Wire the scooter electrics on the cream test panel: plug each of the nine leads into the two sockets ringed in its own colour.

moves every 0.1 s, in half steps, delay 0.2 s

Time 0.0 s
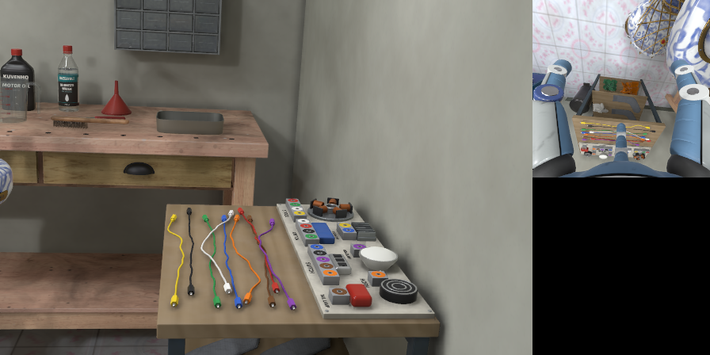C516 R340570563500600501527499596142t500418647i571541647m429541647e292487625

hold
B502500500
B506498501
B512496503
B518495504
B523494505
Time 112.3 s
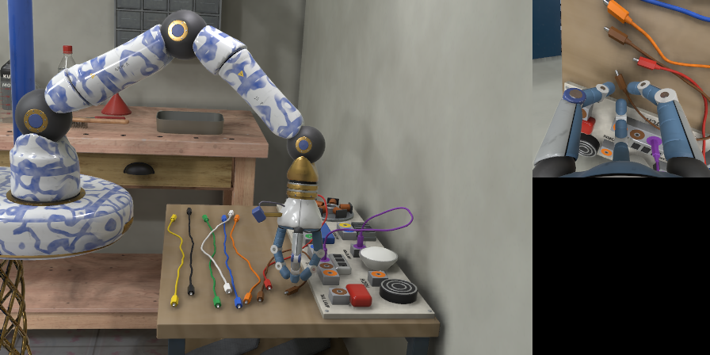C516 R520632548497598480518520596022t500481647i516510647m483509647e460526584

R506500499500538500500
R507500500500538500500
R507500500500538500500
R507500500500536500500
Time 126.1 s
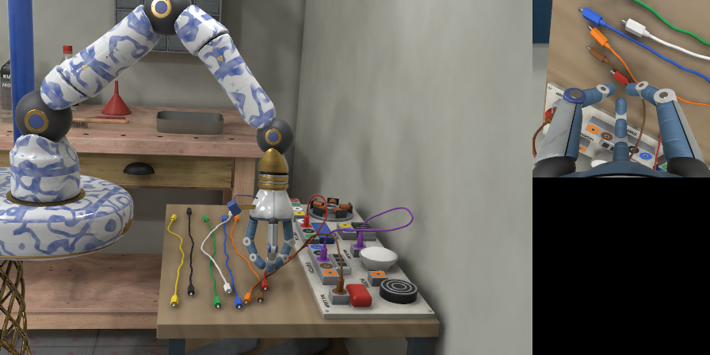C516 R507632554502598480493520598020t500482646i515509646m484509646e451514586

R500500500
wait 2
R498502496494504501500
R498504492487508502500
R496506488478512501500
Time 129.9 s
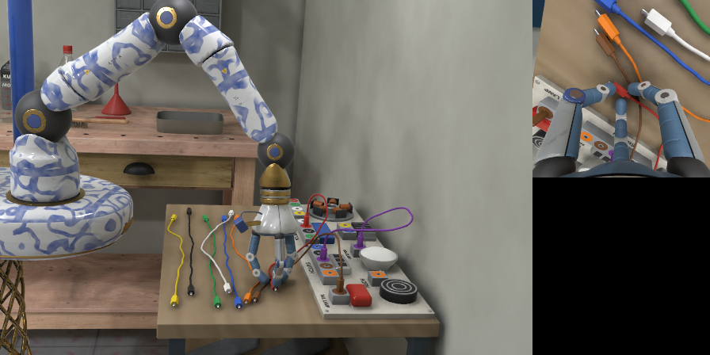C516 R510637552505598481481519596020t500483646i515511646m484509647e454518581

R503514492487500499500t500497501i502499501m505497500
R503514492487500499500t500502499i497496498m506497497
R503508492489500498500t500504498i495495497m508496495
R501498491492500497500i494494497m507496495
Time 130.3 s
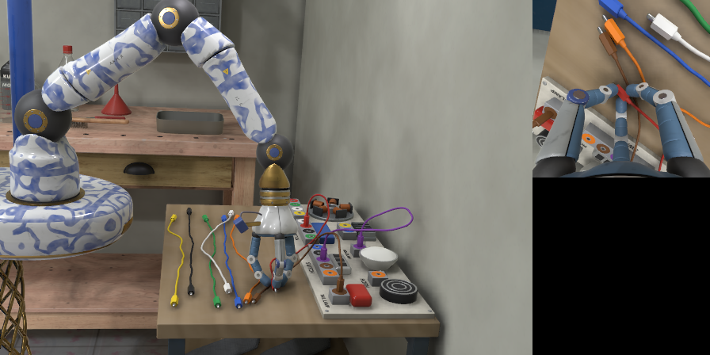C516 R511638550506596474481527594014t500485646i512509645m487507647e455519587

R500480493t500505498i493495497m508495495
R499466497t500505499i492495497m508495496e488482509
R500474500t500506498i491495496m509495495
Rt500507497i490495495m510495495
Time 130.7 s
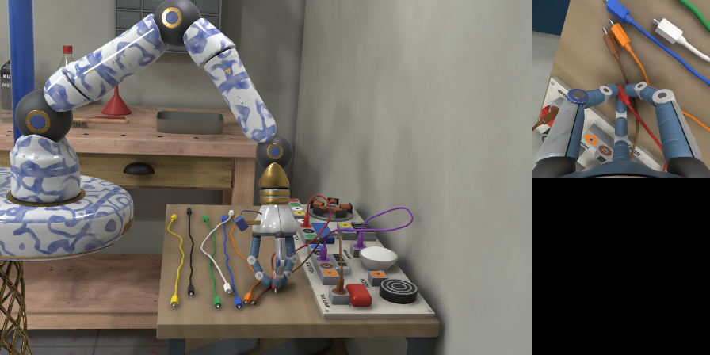C516 R511635549507595469481531593010t500487645i512507645m489506645e454517590

Rt500508496i489494494m511494494
Rm512494493
Rt500509496i488493493m513494493
Rt500510495i487492492m514493492
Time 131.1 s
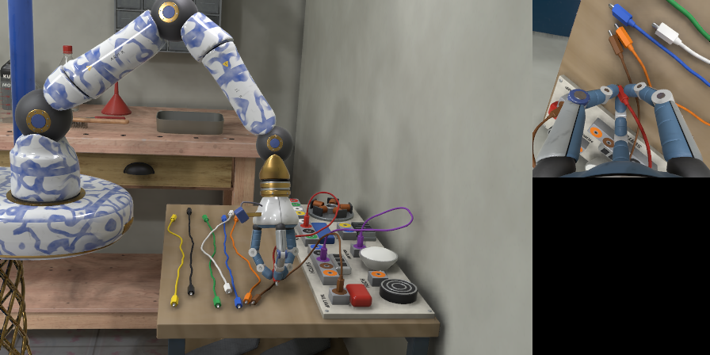C516 R511633549507595469481531593008t500488645i511506645m490505645e453517590

Ri486492491m515493491
Rt500511494i484492491m516492491
Rt500512493i484491490m517492489
Rt500513493i483491489m517491489
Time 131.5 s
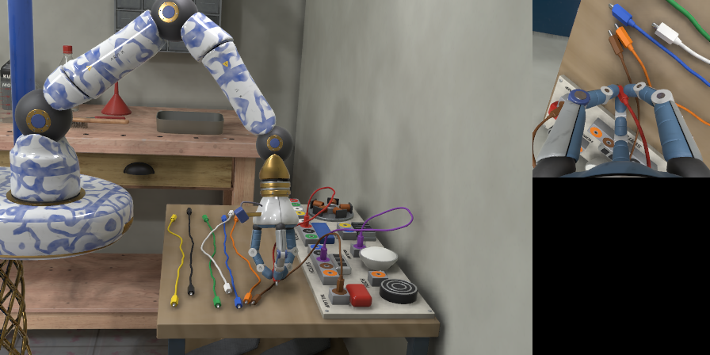C516 R511633549507595469481532593008t500488645i511506645m490505645e453517590

R499494502i482490489m518491488
R500482507500504496500t500514492i481490488m519490487
R500462514500508488500t500515492i480489487m520490486
R500436526501512479500t500515491i480489486m521489485
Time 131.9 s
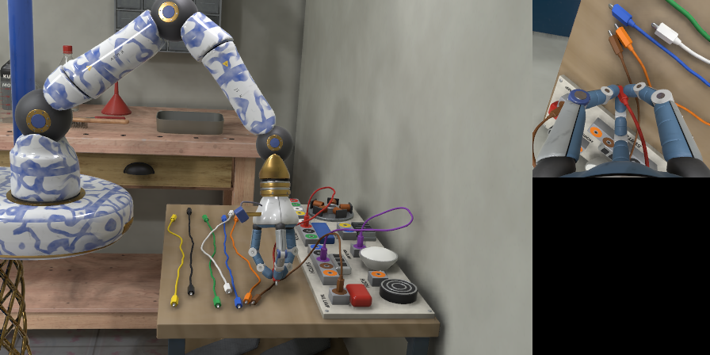C516 R511632549507595469482532593007t500488645i511506645m490505645e452516591

R501414533500516474500t500516490i479488485m522489484
R500404538502518471500t500517490i478488485m523488484
R502402539502518471500i477487484m524488483
R504400540504518472500
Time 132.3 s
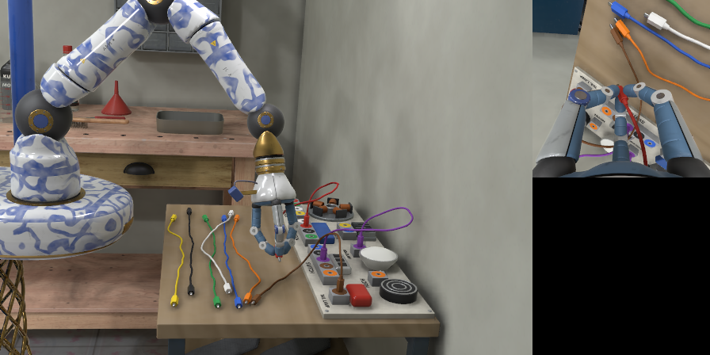C516 R511617555520593468497533594007t500489645i510506645m490505645e439504596

R503404544505516473500
R502412553508514472500
R505430564509514475500
R509458581512514477500
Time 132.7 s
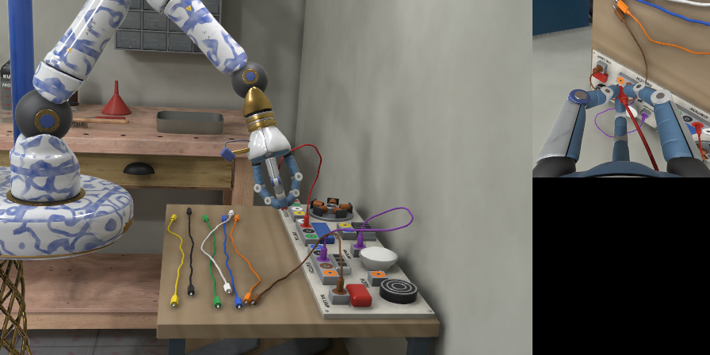C516 R512596565536588468516528595006t500489645i510506645m490504645e423495600

R510488593513512480500
R509512600516512482500e488508549
R509524602519512484500
R511530603522512488500
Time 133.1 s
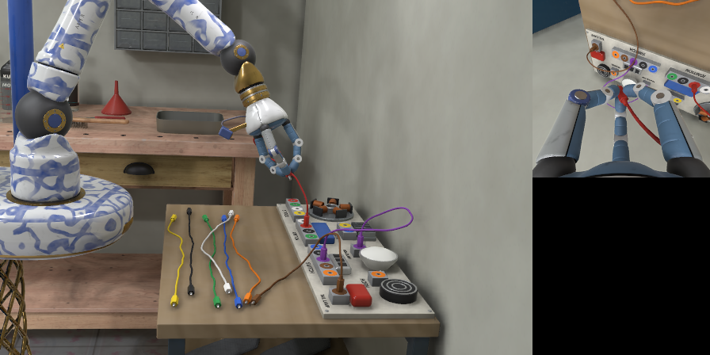C516 R514589583547584472529516594006t500489645i510506645m490504645e416494608

R509534602524512491500
R510534601526510492500
R511532603529510495500
R509532602530512497500
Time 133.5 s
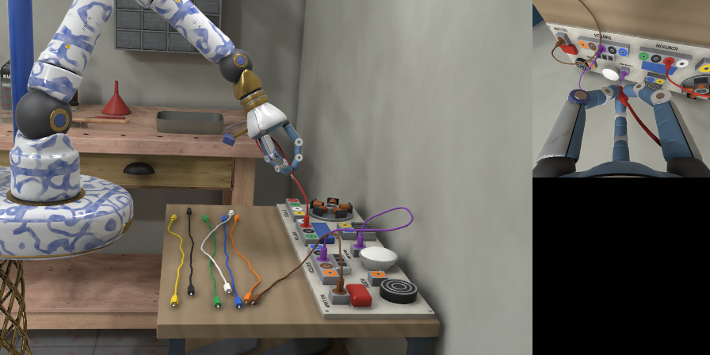C516 R516596606552583481539497592006t500489645i510506645m490504645e418498617

R510532601531512500500
R510532601533512504500
R510532601536514506500
R512532599535514508500t500517489i476488483
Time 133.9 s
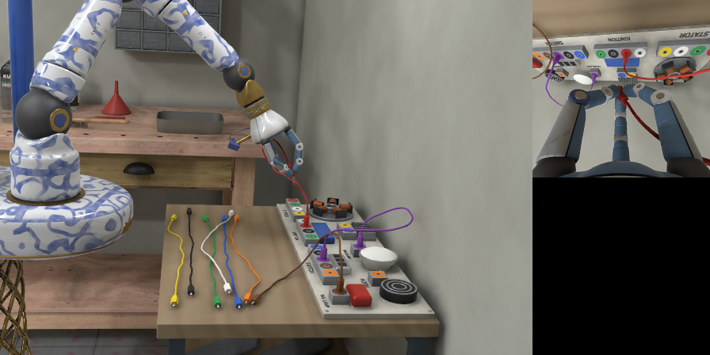C516 R519603628552585494547477585006t500489645i510506645m490504645e423502622

R511530596535514508500
R510528593534514509500
R511530589533514511500e538530507
R510534582533514511500e539534505
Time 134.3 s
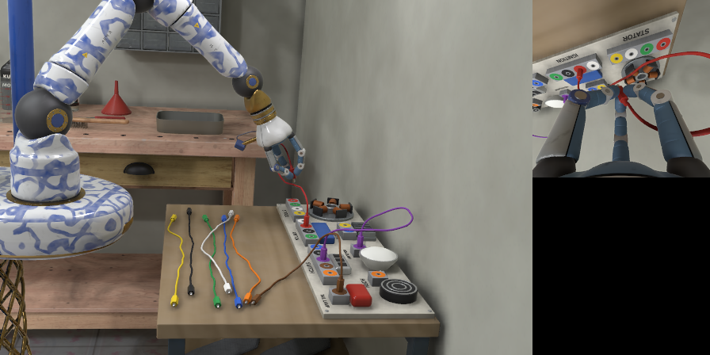C516 R521609650547588510558460571006t500489644i510506644m490505645e430508624

R509538569529514511500
R507542549523510509500
R504542531515506507500
R503532511
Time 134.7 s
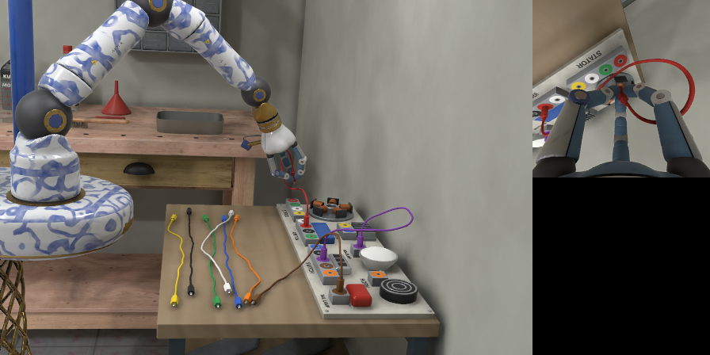C516 R523617668541588524569452555006t500489644i510506644m490505645e438516626

R502520501503500499500
R501508498
Rt500517490m525489482
R498500499i477487483m524487483
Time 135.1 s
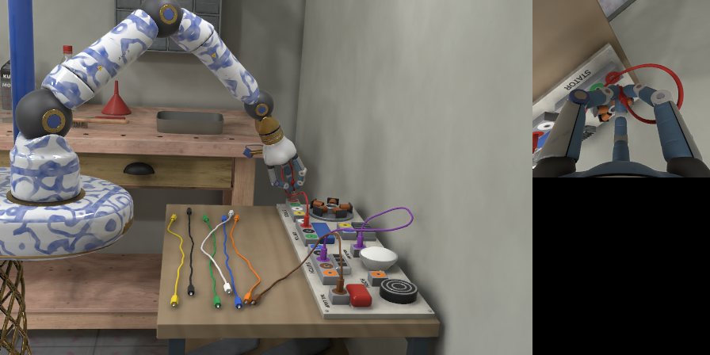C516 R523624671541587527571451551006t500489644i510506644m490505645e441518626

hold
hold
R499510502493500512500
R501520503486500519500
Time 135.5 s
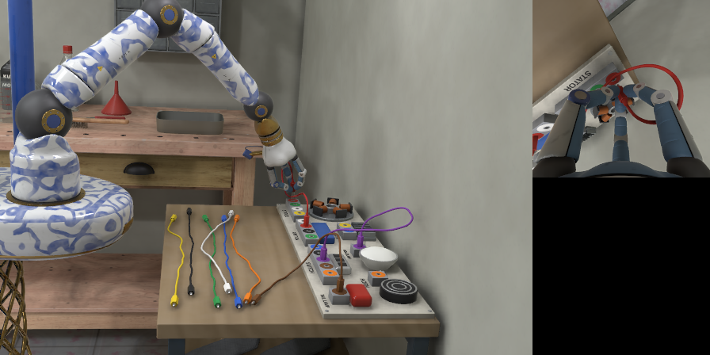C516 R523624671541587528571451551006t500489645i510506644m490504645e441518626

R502518504489500514500
R506512499
R504508498
R502508501
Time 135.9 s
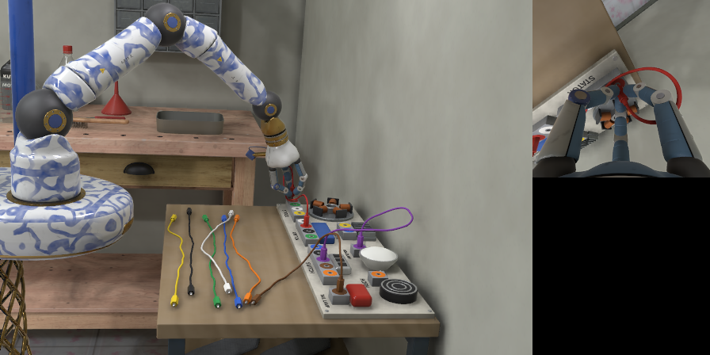C516 R523628671532592521575462554006t500489645i510506644m490504645e442524631

R500510500
R500512500
hold
hold
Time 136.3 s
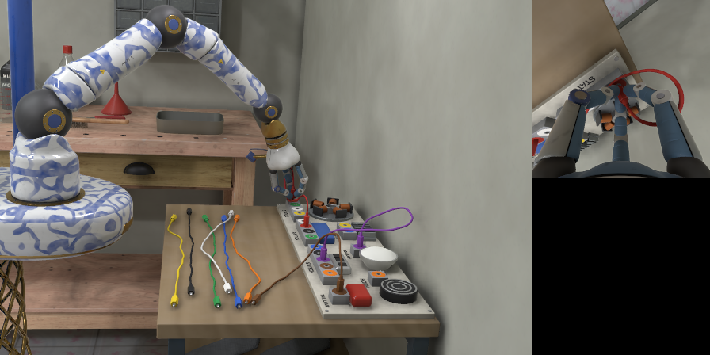C516 R524629671532592522575461554006t500489644i510506644m490504645e443525631

R500514500t500521487i473484479m528485478
R502518501t500525483i469482473m532482471
R501522503t500526482i468481471m533482469
R501524503
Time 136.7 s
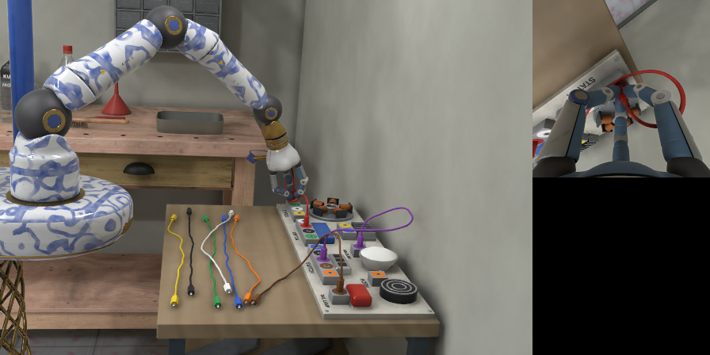C516 R524629671532592522575461554006t500490644i510506644m490505645e443525631

R499518502
R500518500
R502518501
hold
hold
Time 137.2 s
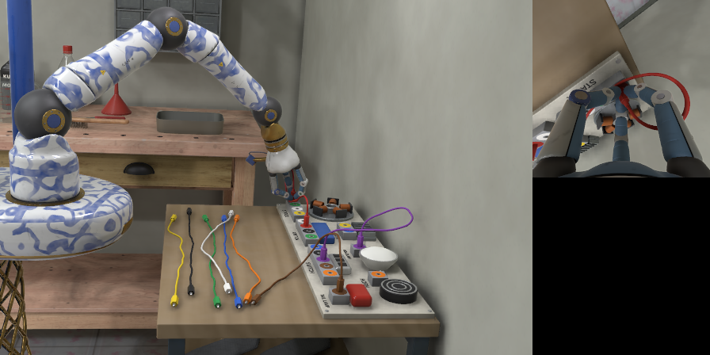C516 R524630671532592522575461554005t500491643i510507644m491505644e444526631

R502510501
R500504500t500523484m533481470
R500502500t500517490i475485481m525486480
Rt500502498i492494495m508496494
Rt500492503i505502502m495503502
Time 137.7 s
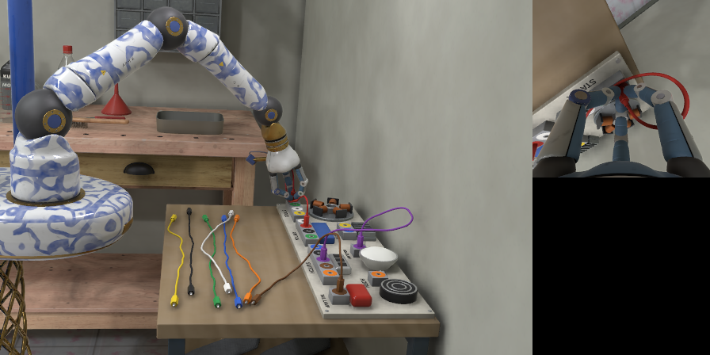C516 R524630671532592521575462554005t500491644i510507644m491505645e444525631

Rt500490503i507503502m493505502
Rt500489504i507503502m493505502
Rt500487504
R499498497t500484504m497502500
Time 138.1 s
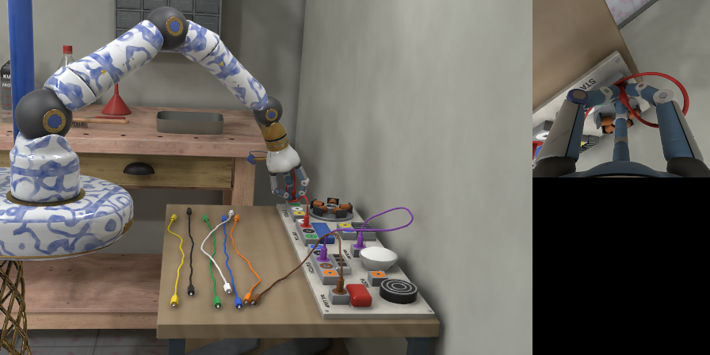C516 R524630671532592521575462554016t500488644i516509646m485509646e444525631

R494490494t500483505i502501500
R484476488t500478504i506504500m494503500
R474462481t500480502i507504500m493504500
R468446476t500495499
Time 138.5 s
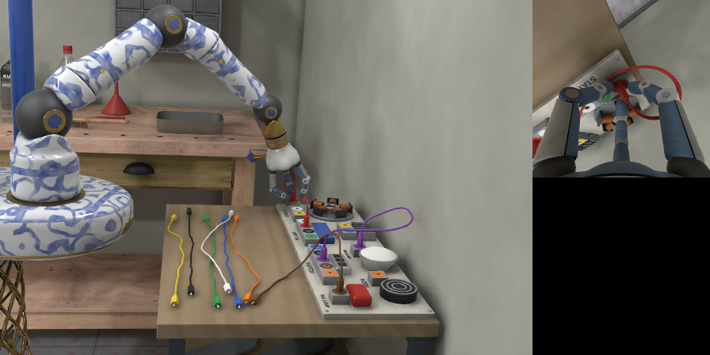C516 R522627669532592521575462554033t500471648i519511647m481511646e442522630

R463434472t500505498
R468420476t500509499
R473408479497500501500
R479402480493498503500
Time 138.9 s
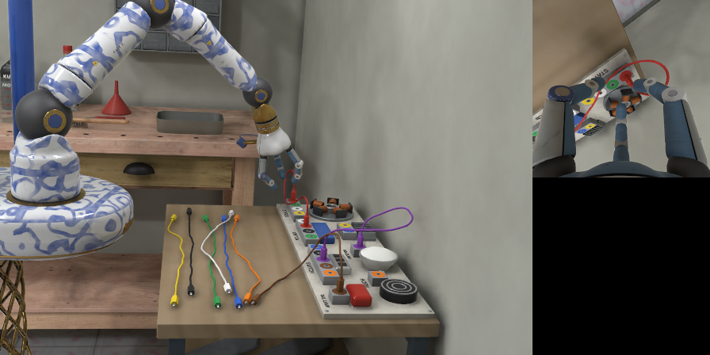C516 R515613664532592522575461554043t500468647i525514647m475515647e433510624

R487400480489496503500
R492402474481494505500
R495412466472492506500t500504500i497498500m502499500e472488506
R497430451465490507500t500506500i495497500m507496500
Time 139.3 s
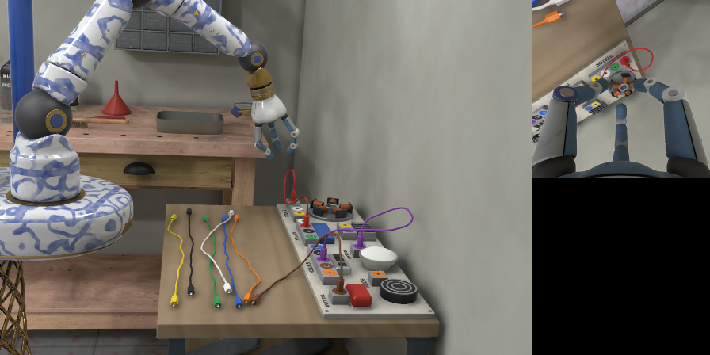C516 R511592659530594515574467559042t500471647i525514647m475515647e424502620

R496452434462490507500t500506500m504497500
R497480418464490508500t500506500i495497500m504497500
R495500405464490508500t500505500i495498500m504497500
R495512398465490511500t500508497i490494496m511494496
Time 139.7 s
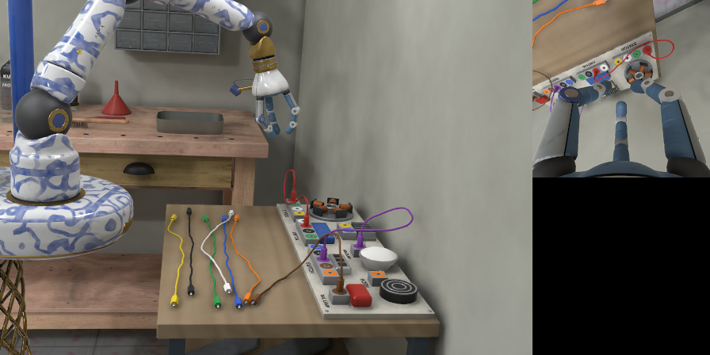C516 R510582645525597493570487570030t500478647i520511647m480512647e422501620

R494516395465490511500t500502500i498499500m502499500
R495520394468490510500m500500501
R494522395472492511500
R495522394477492511500t500499500
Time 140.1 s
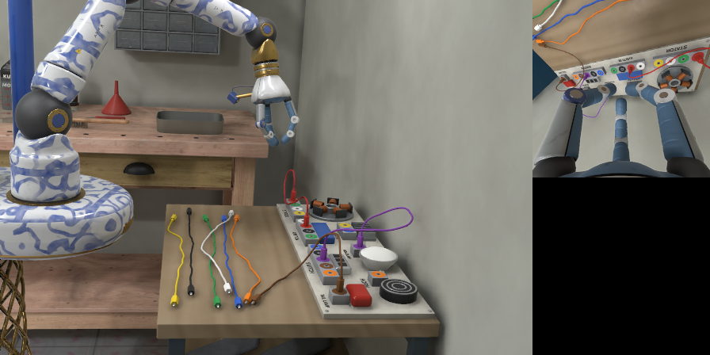C516 R509585622519594472564510576019t500482646i515509646m485509646e423501619

R495522394480492513500
R494522395484492514500e515504488
R494524395488492511500
R494522395493492512500
